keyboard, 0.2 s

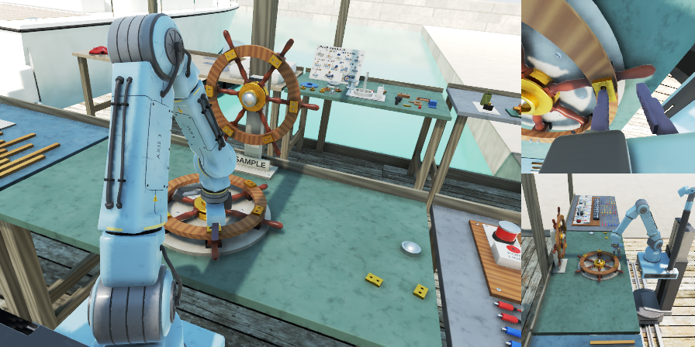R -79 571 745, 0 100 0, 18 0 -98, 37. Base. Camera 651, 4 48 88, 100 -8 0

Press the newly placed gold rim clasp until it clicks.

> f12
